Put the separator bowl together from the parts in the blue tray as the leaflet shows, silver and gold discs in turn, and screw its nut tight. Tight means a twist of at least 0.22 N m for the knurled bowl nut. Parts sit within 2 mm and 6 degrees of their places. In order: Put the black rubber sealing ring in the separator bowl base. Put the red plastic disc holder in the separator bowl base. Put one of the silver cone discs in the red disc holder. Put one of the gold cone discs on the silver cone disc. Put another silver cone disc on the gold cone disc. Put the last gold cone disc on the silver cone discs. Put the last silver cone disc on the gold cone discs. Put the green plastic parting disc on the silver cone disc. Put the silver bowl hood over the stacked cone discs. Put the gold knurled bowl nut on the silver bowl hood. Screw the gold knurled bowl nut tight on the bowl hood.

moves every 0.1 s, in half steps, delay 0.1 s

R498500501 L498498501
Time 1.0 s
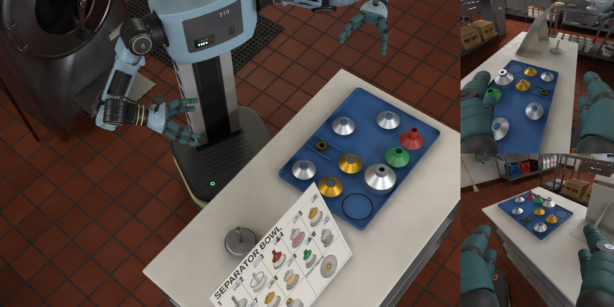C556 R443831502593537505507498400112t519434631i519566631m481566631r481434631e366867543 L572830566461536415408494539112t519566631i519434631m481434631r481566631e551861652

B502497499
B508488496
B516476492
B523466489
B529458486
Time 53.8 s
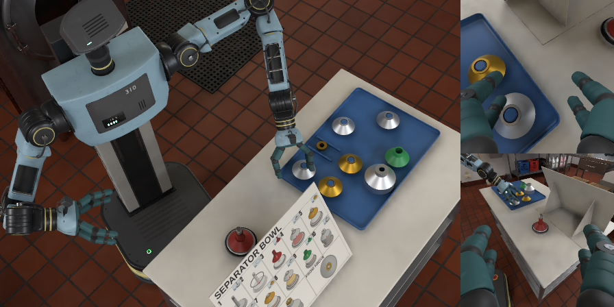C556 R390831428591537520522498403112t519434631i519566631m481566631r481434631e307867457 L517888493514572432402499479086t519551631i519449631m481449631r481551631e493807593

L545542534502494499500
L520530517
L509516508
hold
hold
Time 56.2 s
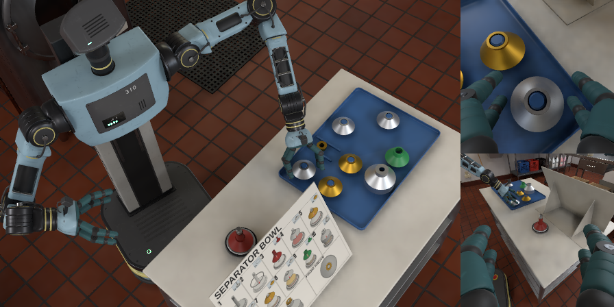C556 R390831428591537520522498403112t519434631i519566631m481566631r481434631e307867457 L524898499516573434403500476086t519551631i519449631m481451631r481548631e494811592

Lm500508500r500492500
Lm500507500r500492500
Lm500508500r500491500
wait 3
L498482501r500492500
L498466501
L500456500
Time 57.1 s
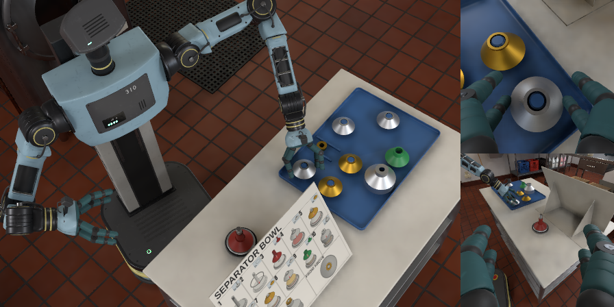C556 R390831428591537520522498402112t519434631i519566631m481566631r481434631e307867457 L524897499516573434403500476086t519551631i519449631m481456632r481543632e494811592

L498458501
L497472500
L497484500
hold
hold
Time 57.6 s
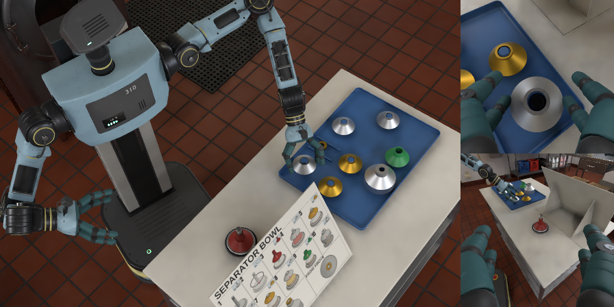C556 R390831428591537520522498403112t519434631i519566631m481566631r481434631e307867457 L524891499517573434403500476086t519551631i519449631m481456632r481543632e493805593

L498498501
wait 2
L484492485500504500500
L467484462500506500500
L442474436500510500500
L426468415500514500500
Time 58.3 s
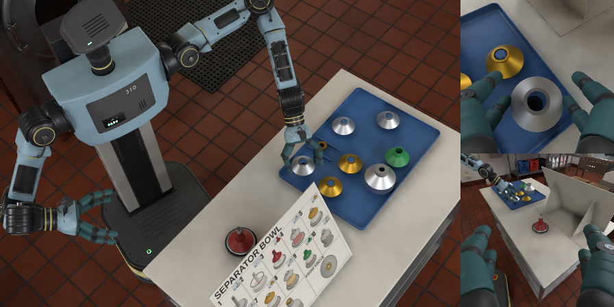C556 R390831428591537520522498402112t519434631i519566631m481566631r481434631e307867457 L522890496515573433403500477086t519551631i519449631m481456632r481543632e493806593

L417462405500516500500
L413460400499516498500
L412458399499516498500
L411458397497518500500
L411458397498518501500
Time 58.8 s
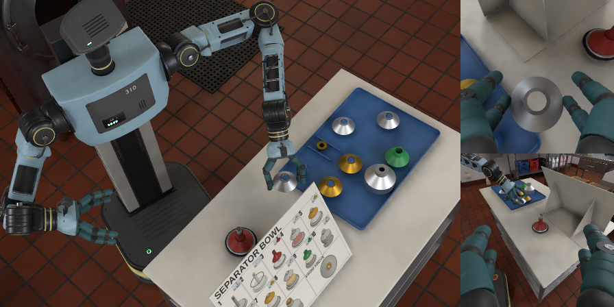C556 R390831428591537520522498402112t519434631i519566631m481566631r481434631e307867457 L505883477508573433401500488086t519551631i519449631m481456632r481543632e496822588

L409458398498518501500e504604405
L409460398500518500500e500588390
L409462398499518498500
L410466400499520498500
L414474405499520498500
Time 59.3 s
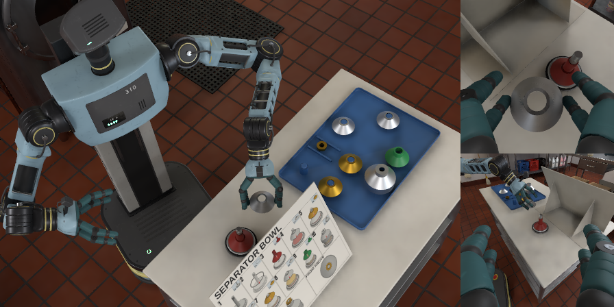C556 R390831428591537520522498402112t519434631i519566631m481566631r481434631e307867457 L487875456500573432400500500086t519551631i519449631m481456632r481543632e497844569

L424486419497516500500
L439500436498510501500
L458514457
L474524475
L486522488
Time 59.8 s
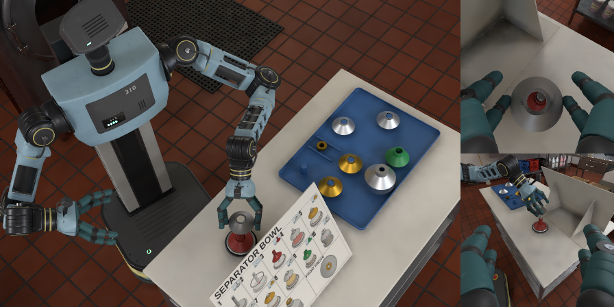C556 R390832428591537520522498402112t519434631i519566631m481566631r481434631e307867457 L472873439493573432401500510086t519551631i519449631m481456632r481543632e493852549

hold
hold
hold
hold
hold
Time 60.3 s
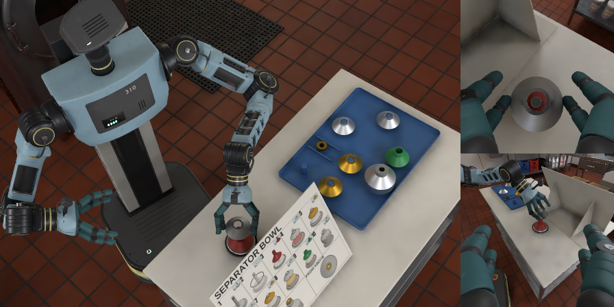C556 R390831428591537520522498402112t519434631i519566631m481566631r481434631e307867458 L470876438493573432401500510086t519551631i519449631m481456632r481543632e492853548

hold
hold
L502498503
hold
hold
L500500503
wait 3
L498512501
L497528500
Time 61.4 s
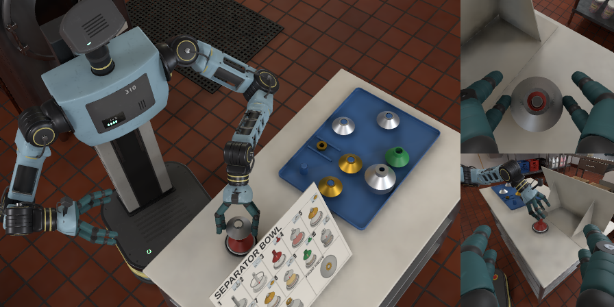C556 R390831428591537520522498402112t519434631i519566631m481566631r481434631e307867458 L471876438493573432401500510086t519551631i519449631m481456632r481543632e492853548

L497542500
L498550501
L500554503
L500558503e494510505
L500556503e492510503
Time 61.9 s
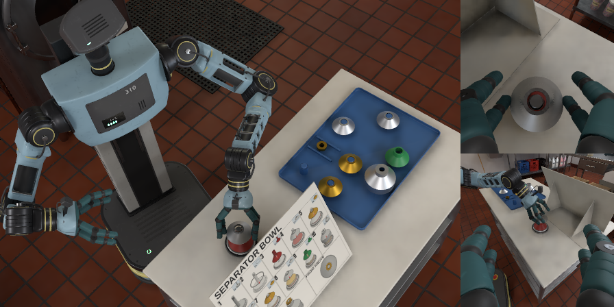C556 R390831428591537520522498402112t519434631i519566631m481566631r481434631e307867458 L470884438493573432401500510086t519551631i519449631m481456632r481543632e490856549

L500554503
L500544503
L500532503
hold
hold
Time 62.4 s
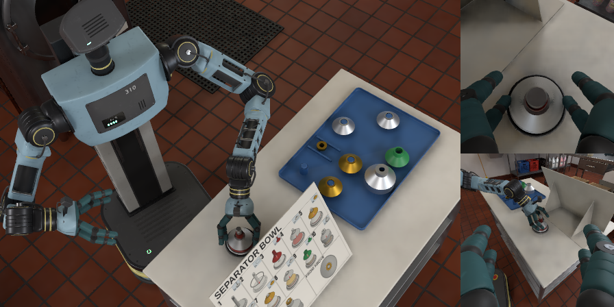C556 R390831428591537520522498402112t519434631i519566631m481566631r481434631e307867458 L471895438493573432401500510086t519551631i519449631m481456632r481543632e489858550

hold
L498500501
L498500501502500499500
hold
hold
hold
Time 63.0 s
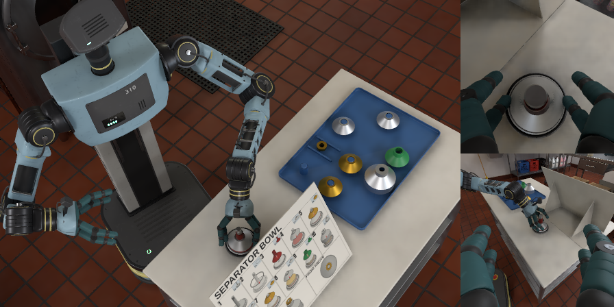C556 R390831428591537520522498402112t519434631i519566631m481566631r481434631e307867458 L470896438493573432401500510086t519551631i519449631m481456632r481543632e489859550

Lm500504500r500496500
L501498502m500501500r500501500
Lt500502500i500498500m500498500r500502500
Lt500501500i500499500m500498500r500502500
hold
L498498501m500494500r500506500
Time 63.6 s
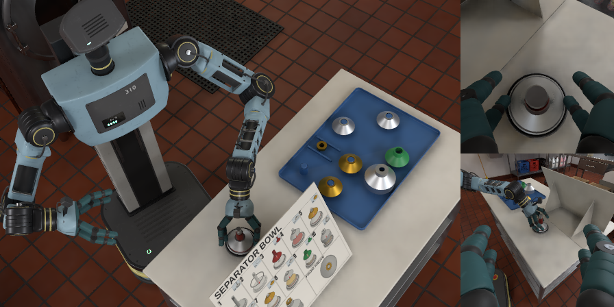C556 R390831428591537520522498402112t519434631i519566631m481566631r481434631e307867458 L471896438493573432401500510088t519552631i519448631m481455632r481545632e489858550

Lr500506500
Lr500506500
Lm500497499r500503499
hold
hold
L510486520t500498500i500504500m500503500r500497500
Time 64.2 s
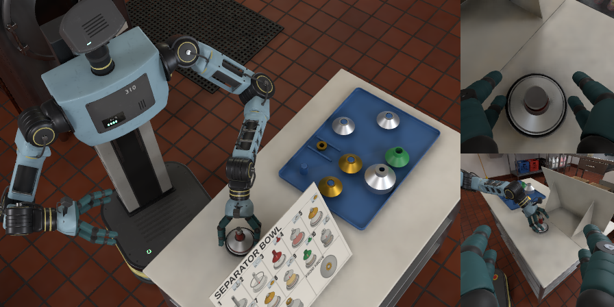C556 R390831428591537520522498402112t519434631i519566631m481566631r481434631e307867458 L470896438493573432401500510087t519552631i519448631m481449631r481551631e489858550

L523474540498496501500t500493500i500511501m500511501r500490501
L542468573497490500500t500498500i500504500m500504500r500495500
L556470598497486500500t500502500i500497500m500498500r500502500
L568476614497484500500i500494499
L574480622500484500500
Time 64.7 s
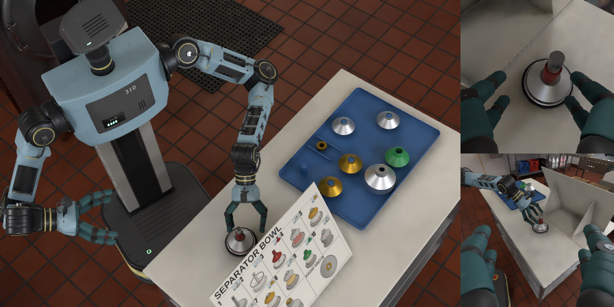C556 R390831428591537520522498403112t519434631i519566631m481566631r481434631e307867458 L478891449497572431400500505082t519550631i519452632m481452632r481547631e492854560

L581484619500484500500
L591484612500484500500
L601484599500484500500
L614484585500484500500
L625484567500484500500
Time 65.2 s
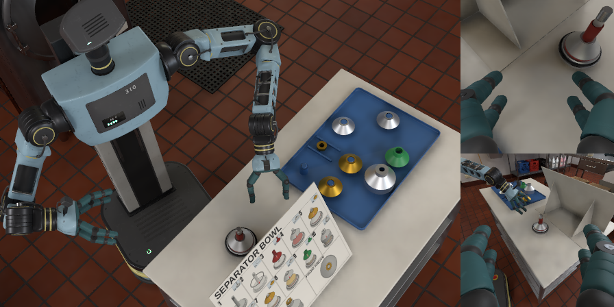C556 R390831428591537520522498403112t519434631i519566631m481566631r481434631e307867458 L496888472505572431400500493086t519551631i519449631m481450631r481550631e496834584

L633484551499484498500
L640484533499484498500
L641490522497484500500
L634500515497484500500
L618512511499484498500
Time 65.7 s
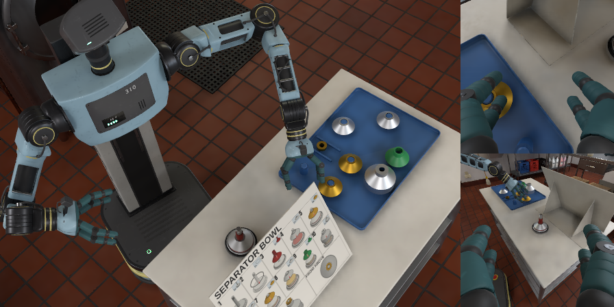C556 R390831428591537520522498402112t519434631i519566631m481566631r481434631e307867458 L525885480512571431402500482086t519551631i519449631m481450631r481550631e496822588

L593524510499488498500
L568534507
L546542505e502536479
L530548503
L517548502
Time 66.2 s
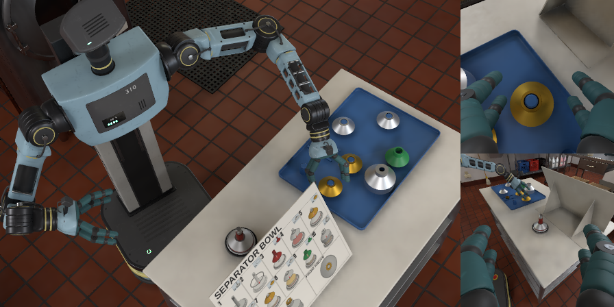C556 R390831428591537520522498402112t519434631i519566631m481566631r481434631e307867458 L542891482516571431403499477086t519551631i519449631m481450631r481550631e497831584

L510544503
L504530502
hold
hold
hold
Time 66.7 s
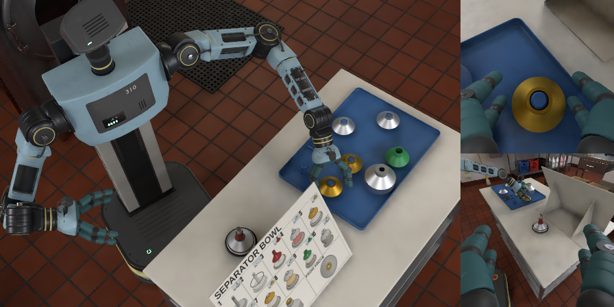C556 R390831428591537520522498402112t519434631i519566631m481566631r481434631e307867457 L544898482517571431403500476086t519551631i519449631m481450631r481550631e496836582

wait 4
L497496500
hold
hold
hold
Lm500506500r500494500
Lm500509501r500490501
Lm500509501
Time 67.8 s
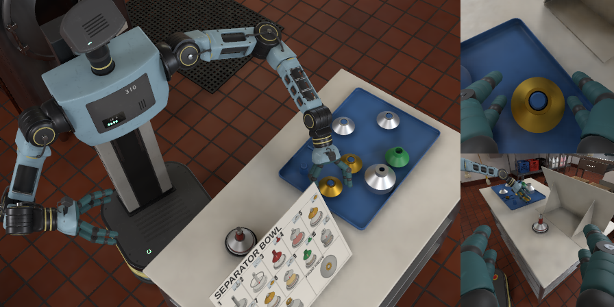C556 R390831428591537520522498403112t519434631i519566631m481566631r481434631e307867457 L544898481517571431403500476086t519551631i519449631m481450631r481550631e497836582

Lm500507500r500492500
Lm500507500r500493500
Lm500507500r500492500
Lm500507500
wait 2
L493476500
L485450496500502500500
L462426489500506500500
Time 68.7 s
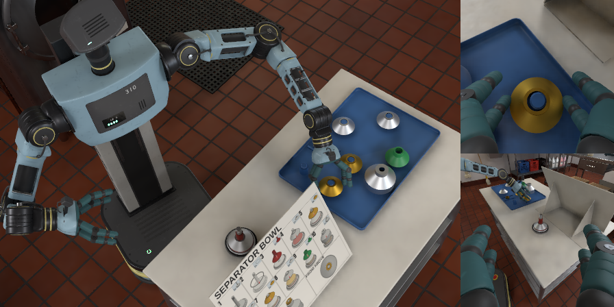C556 R390831428591537520522498402112t519434631i519566631m481566631r481434631e307867457 L543897481517571431403500476086t519551631i519449631m481456632r481543632e497835582

L433416480500510500500
L406424471500514500500
L385436463500516500500
L372452456500518500500
L367462452500518500500
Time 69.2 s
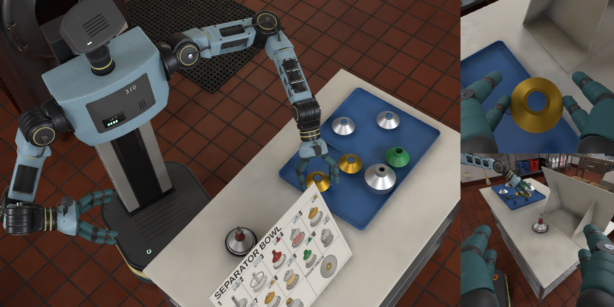C556 R390831428591537520522498403112t519434631i519566631m481566631r481434631e307867457 L530883477513571430402500482086t519551631i519449631m481456632r481543632e497827586

L366468445498518501500
L370470440498516501500
L376470431498516501500
L380470423500516500500
L386470415498516501500
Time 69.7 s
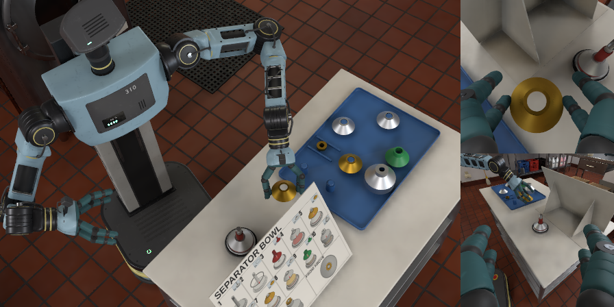C556 R390831428591537520522498402112t519434631i519566631m481566631r481434631e307867457 L503876466504571430400500494086t519551631i519449631m481456632r481543632e498833581

L390470410498518501500
L395476406498518501500e491558387
L402482409500518500500
L416496421500514500500
L432508439500510500500
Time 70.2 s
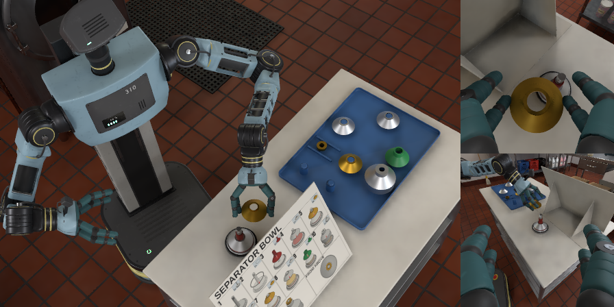C556 R390831428591537520522498402112t519434631i519566631m481566631r481434631e307867458 L481871447496571430400500506086t519551631i519449631m481456632r481543632e496847560

L453522458
L472530476
L486524491
L493514498
hold
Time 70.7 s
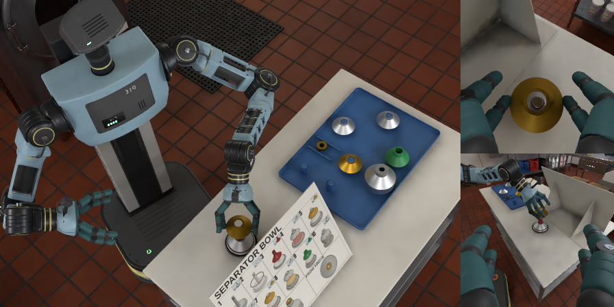C556 R390831428591537520522498402112t519434631i519566631m481566631r481434631e307867458 L471875438492571430401500511086t519551631i519449631m481456632r481543632e493852549

hold
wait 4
L502498503
hold
hold
L500500503
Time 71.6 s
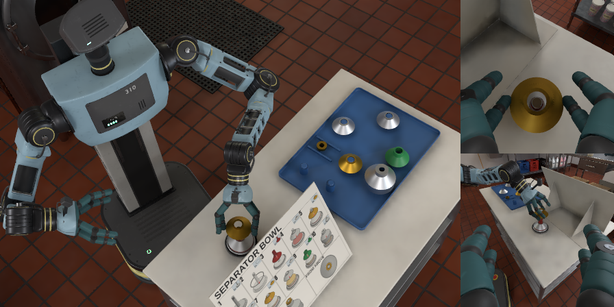C556 R390831428591537520522498402112t519434631i519566631m481566631r481434631e307867458 L471876438492571430401500510086t519551631i519449631m481456632r481543632e493853549

hold
hold
L498512501
L498526501
L498542501
L498550501
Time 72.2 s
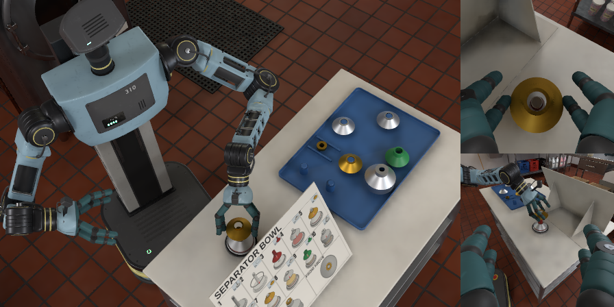C556 R390831428591537520522498402112t519434631i519566631m481566631r481434631e307867458 L471879438492571430401500510086t519551631i519449631m481456632r481543632e492853549

L498554501
L497554502
L500554503
L500552503
L500542503
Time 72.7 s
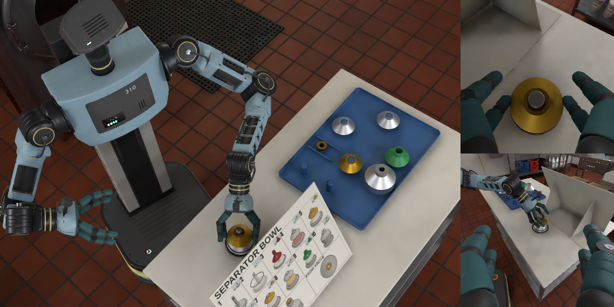C556 R390831428591537520522498402112t519434631i519566631m481566631r481434631e307867458 L471890437492571430401500511086t519551631i519449631m481456632r481543632e490857551

L500532503
hold
hold
hold
hold
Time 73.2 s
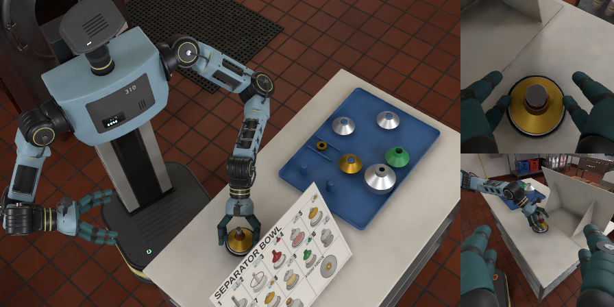C556 R390831428591537520522498402112t519434631i519566631m481566631r481434631e307867458 L471895438492571430401500510086t519551631i519449631m481456632r481543632e489859552

Lm500505500r500494500
Lm500502500r500498500
Lt500501500i500499500m500499500r500501500
Lt500501500m500498500r500502500
Lt500499500
Lt500499500i500499500
Lm500495500r500506500
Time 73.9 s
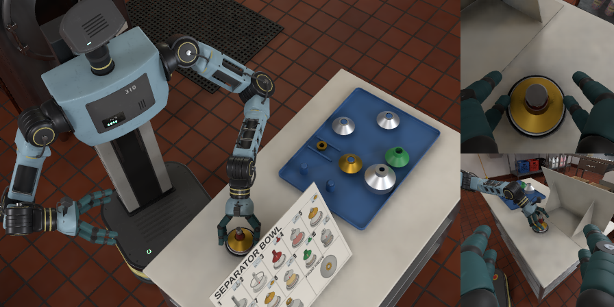C556 R390831428591537520522498402112t519434631i519566631m481566631r481434631e307867458 L471895438492571430401500510087t519551631i519448631m481454632r481545632e489859552

Lt500501500m500494500r500507500
Lm500495499r500506499
Lm500497499
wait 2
L507478512499496498500t500498500i500504501m500504501r500496501e510488507
L515460526499490498500t500494500i500511501m500511501r500489501
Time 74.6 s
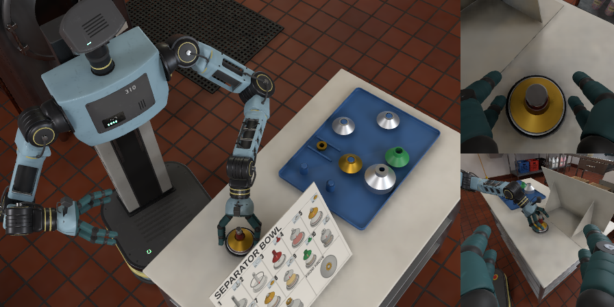C556 R390831428591537520522498402112t519434631i519566631m481566631r481434631e307867458 L471895438492571430401500510088t519552631i519448631m481449631r481551631e489859552

L535450556500484500500t500498500i500505500m500504500r500495500
L551454584500480500500t500501499i500498499m500497499r500503499
L566466608500478500500
L573478618500476500500t500502500
L577488622500478500500i500498500
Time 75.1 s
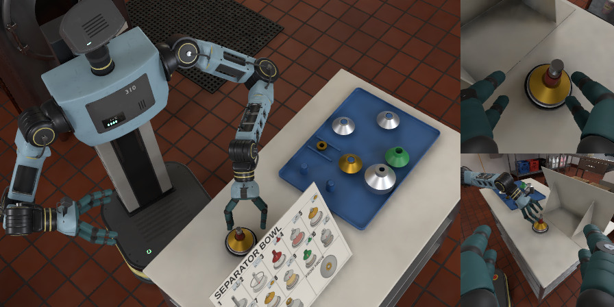C556 R390831428591537520522498403112t519434631i519566631m481566631r481434631e307867458 L478887449501571429400500500083t519550631i519451631m481451631r481549631e493852564

L579492623500480500500r500501500
L579494623500480500500
L578494621501480502500
L580494620501482502500
L583494618503482500500e480330543
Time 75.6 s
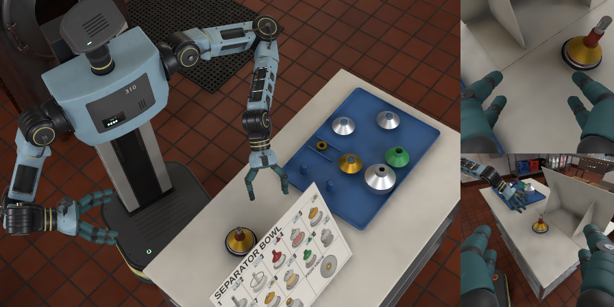C556 R390831428591537520522498403112t519434631i519566631m481566631r481434631e307867458 L495885474512570430401500484086t519551631i519449631m481449631r481551631e496828587

L589494616502482499500e468358534
L592494613500480500500e462392529
L595494614500480500500
L598496611501480502500
L600496607502480499500
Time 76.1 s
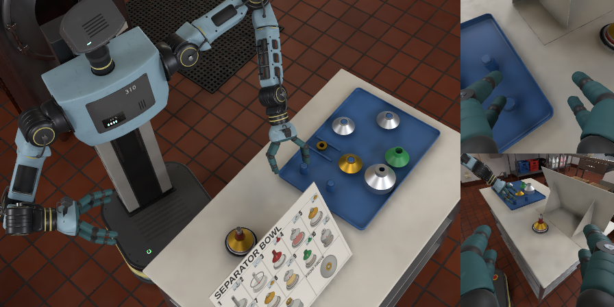C556 R390831428591537520522498403112t519434631i519566631m481566631r481434631e307867457 L514884498520570432404500471086t519551631i519449631m481449631r481551631e490799595

L603496605502478499500
L605494601502480499500
L607494600502480499500
L607498597502480499500
L605502594500478500500
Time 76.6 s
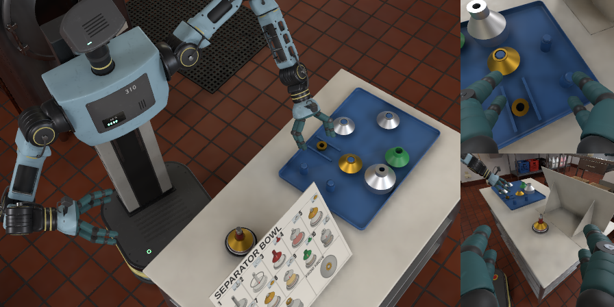C556 R390831428591537520522498403112t519434631i519566631m481566631r481434631e307867457 L536884519530571436409500458086t519551631i519449631m481449631r481551631e486789595

L596512585500478500500
L585522576502478499500
L564532559
L548536544
L533542530
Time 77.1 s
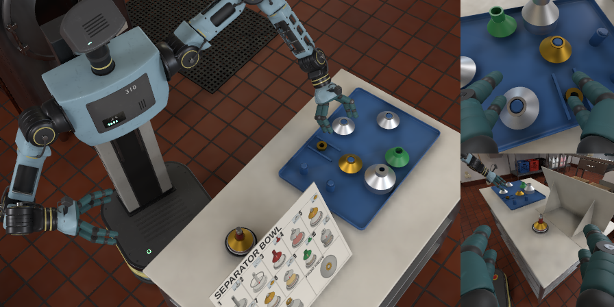C556 R390831428591537520522498402112t519434631i519566631m481566631r481434631e307867457 L556887536538571441416499446086t519551631i519449631m481449631r481551631e489791592

L521546522
L514548515
L506544508
L502530503499498498500
hold
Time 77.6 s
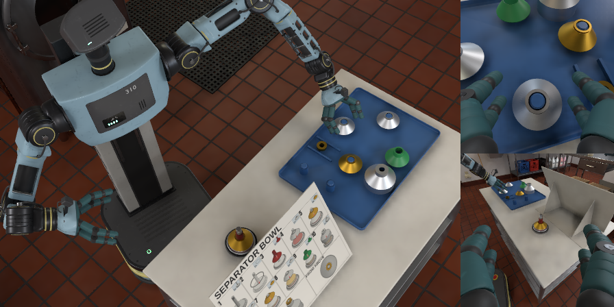C556 R390831428591537520522498403112t519434631i519566631m481566631r481434631e307867457 L561896540539571441417500445086t519551631i519449631m481449631r481551631e492800592

hold
hold
hold
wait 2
L496496501
hold
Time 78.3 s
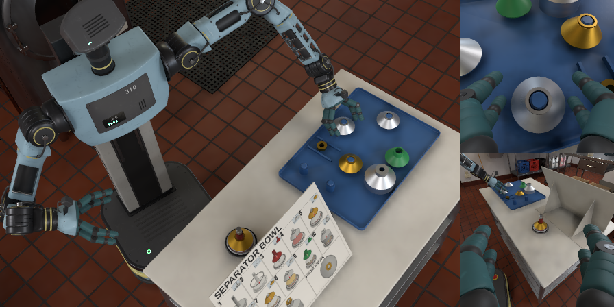C556 R390831428591537520522498403112t519434631i519566631m481566631r481434631e307867457 L561898540540570441417500444086t519551631i519449631m481449631r481551631e493802592

hold
hold
L497498500
L494498499
hold
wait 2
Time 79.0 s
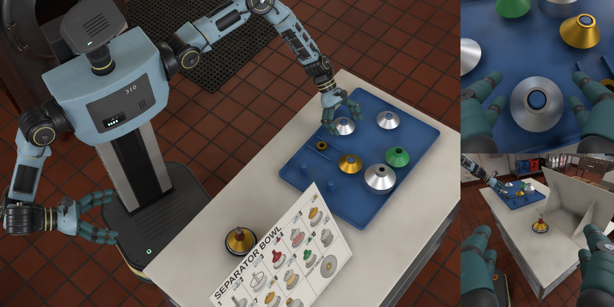C556 R390831428591537520522498403112t519434631i519566631m481566631r481434631e307867457 L561898540540570441417500444086t519551631i519449631m481449631r481551631e492802593

Lm500507500r500493500
Lm500510501r500490501
Lm500510501r500490501
Lm500509500r500491500
Lm500508500r500492500
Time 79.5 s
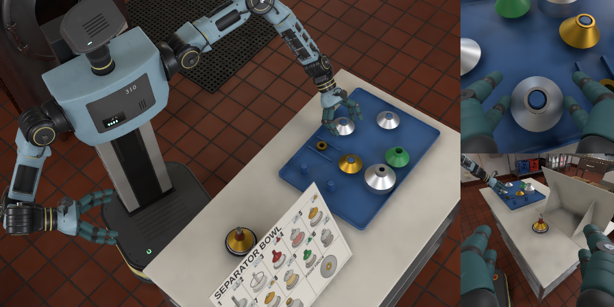C556 R390831428591537520522498403112t519434631i519566631m481566631r481434631e307867457 L561898540540570441417500444086t519551631i519449631m481457631r481543632e492802593

Lm500510500r500491500
hold
hold
Lr500491500
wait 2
L495474496500504500500e494482502
L489450488500506500500
L470428467500512500500
L449422446500516500500
L430430423500520500500
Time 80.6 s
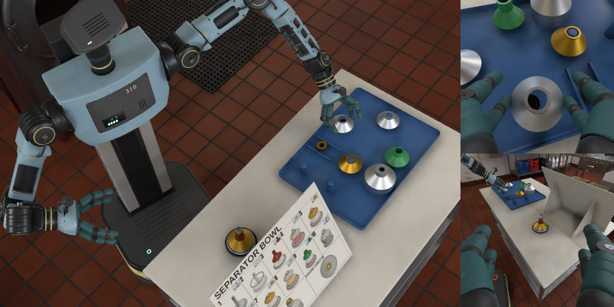C556 R390831428591537520522498402112t519434631i519566631m481566631r481434631e307867457 L558890537537570440415500447086t519551631i519449631m481458632r481543632e491797593

L418444407500524500500
L409460398500524500500
L405470393500524500500
L403478390498522501500
L403480390498522501500
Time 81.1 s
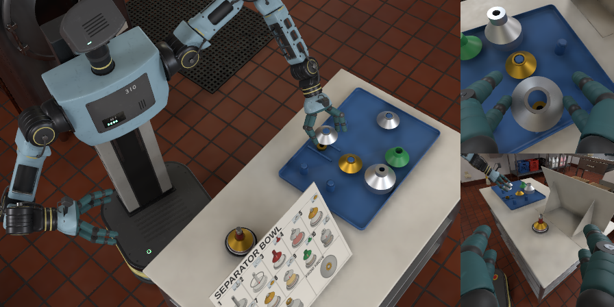C556 R390831428591537520522498402112t519434631i519566631m481566631r481434631e307867457 L541881518528571435408501461086t519551631i519449631m481458632r481543632e488787590

L403480390498520501500
L403480393498520501500
L403480393498520501500
L403480393498522501500
L403482393500522500500
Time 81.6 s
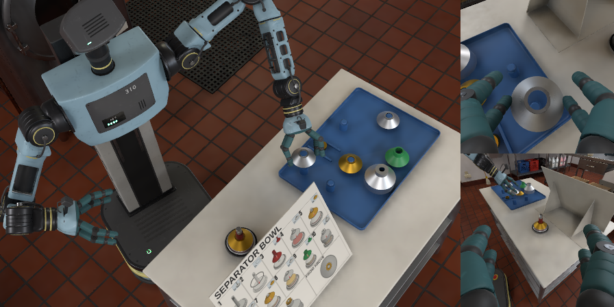C556 R390831428591537520522498402112t519434631i519566631m481566631r481434631e307867457 L521877495519571432403500474086t519551631i519449631m481458632r481543632e490786585

L404482392498522501500e529518448
L404480392498520501500
L405480393498520501500
L405480393498520501500
L405480393498522501500
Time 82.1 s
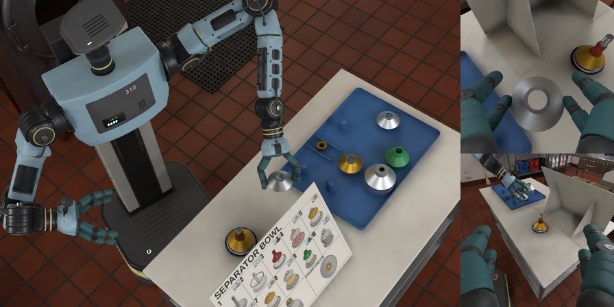C556 R390831428591537520522498402112t519434631i519566631m481566631r481434631e307867457 L501874472509571430401500488086t519551631i519449631m481458632r481543632e496788574

L404480392498522501500
L401482391498522501500
L404488395498522501500e500508393
L409496401497524502500e496514398
L422506416497520502500
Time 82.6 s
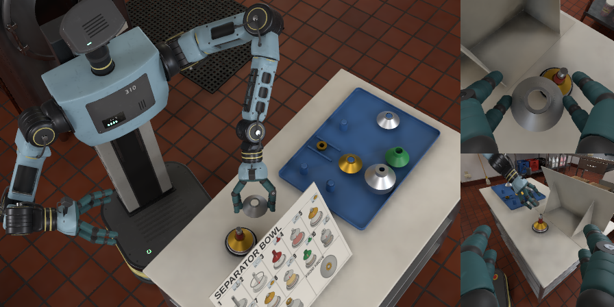C556 R390831428591537520522498402112t519434631i519566631m481566631r481434631e307867457 L482871450498572430400500503086t519551631i519449631m481458632r481543632e497788553

L440514433
L459524456
L474530472497502500500
L488524487
hold
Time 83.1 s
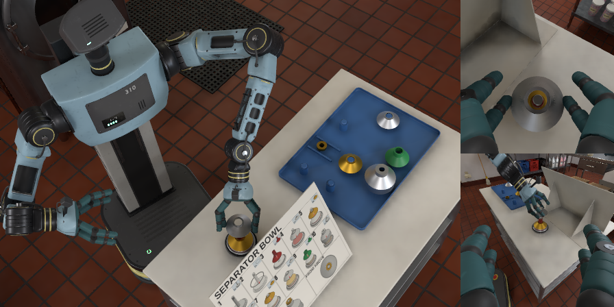C556 R390832428591537520522498402112t519434631i519566631m481566631r481434631e307867458 L471875438493571430401500510086t519551631i519449631m481458632r481543632e496793538

hold
hold
hold
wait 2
L502500503
hold
